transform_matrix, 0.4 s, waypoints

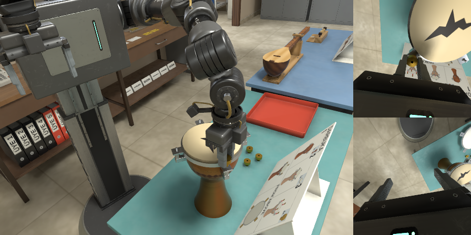R 360 -143 545, 0 0 -100, 0 100 0, 110. L 665 143 315, 0 0 -100, -23 97 0, 25. Base. Camera 989 -207 780, -69 45 -57, 60 79 -10
right matrix: -1.000 0.000 0.001 0.360 0.000 1.000 0.002 -0.143 -0.001 0.002 -1.000 0.545; gripper: 0.110
left matrix: -0.973 -0.230 0.003 0.665 -0.230 0.973 0.003 0.143 -0.003 0.002 -1.000 0.315; gripper: 0.025
base: 0.000 0.000 0.000

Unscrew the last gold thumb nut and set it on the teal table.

right matrix: -1.000 0.000 0.002 0.360 0.000 1.000 0.002 -0.143 -0.002 0.002 -1.000 0.545
left matrix: -0.979 -0.206 0.002 0.663 -0.206 0.979 0.002 0.143 -0.002 0.001 -1.000 0.344; gripper: 0.021
